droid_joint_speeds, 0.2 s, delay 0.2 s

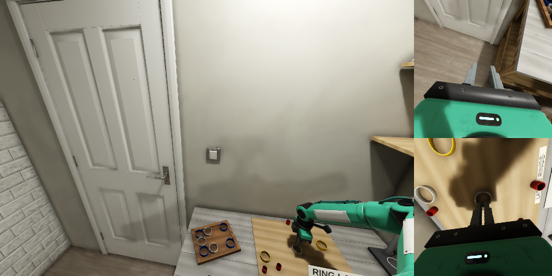R joints 65 79 -109 75 97 -47 124, 419 -688 827, -1 0 -100, -77 64 1, 7. L joints 38 58 -92 125 -6 -52 76, 434 188 863, 63 -27 -73, -40 -91 -1, 30. Torso joints 773. Base. Camera 138 -40 1605, 85 -38 -35, -41 -91 0

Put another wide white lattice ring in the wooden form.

[-0.01, 0.02, 0.00, 0.01, 0.02, 0.04, 0.00, 0.92, 0.00, 0.00, 0.00, 0.00, 0.00, -0.01, 0.00, 0.73, 0.000, 0.000, 0.000, 0.00]
